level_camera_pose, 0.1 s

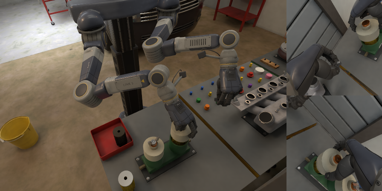R 122 581 384, 0 100 0, 67 0 -74, 76, tips 15 2 124, 24 93 125, 6 94 125, -10 43 56, -22 42 51. L 288 533 474, 0 100 0, 0 0 100, 12, tips 15 -32 124, 24 -58 125, 6 -59 125, -10 -43 56, -22 -42 50. Base. Camera 1622, -4 72 70, 100 6 0
R530645346500600500567500426076t500500500i500500500m500500500r500500500l500500500 L572633368500600500500500600012t500500500i500500500m500500500r500500500l500500500 B500500500

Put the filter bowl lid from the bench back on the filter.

R530647346500600500567500426061t501526499i499488501m499488499r500500501 L572633369500600500500500600000t501489497i499504499m500506497r500501500l501501500
